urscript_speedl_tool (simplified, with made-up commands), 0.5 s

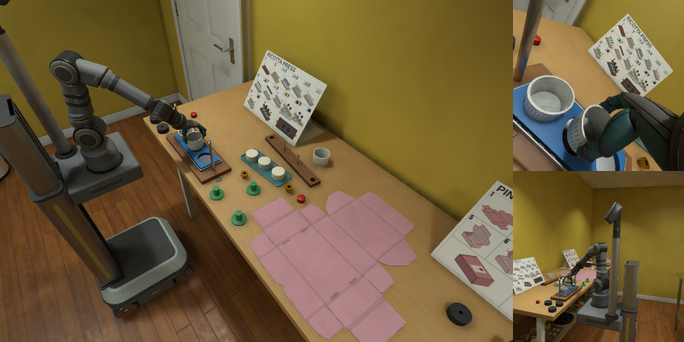R -268 813 1012, 0 100 0, 81 0 58, 60, tips 13 4 105, 20 76 105, 5 76 105. Base. Camera 1780, 0 71 71, 100 0 0

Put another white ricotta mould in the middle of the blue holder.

speedl(in_tool([0.003, -0.001, 0.019, 0.01, -0.02, 0.00]), a=5)
rq_move(111)
set_thumb([0.000, 0.000, 0.000])
set_index([0.000, 0.000, 0.000])
set_middle([0.000, 0.000, 0.000])
set_base([0.000, 0.000, 0.000])
